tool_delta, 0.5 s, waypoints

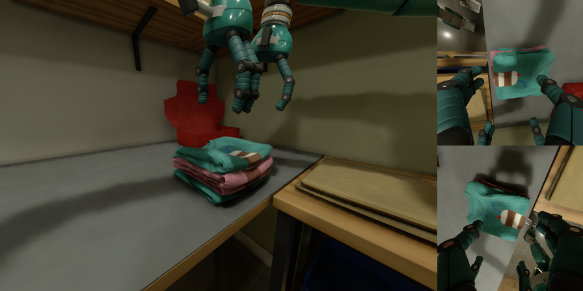R 96 -18 371, -15 99 5, 84 15 -51, 92, tips 0 -55 146, 12 54 147, -12 54 147. L 3 -16 280, -8 99 10, -64 -13 75, 92, tips 0 55 146, 12 -54 147, -12 -54 147. Base. Head -17 14. Camera 190, 0 25 97, 100 0 0

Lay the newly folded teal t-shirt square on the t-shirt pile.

R506474492494499500501t500500500i500500500m500500500 L501527492505499500501t500500500i500500500m500499500 E500500
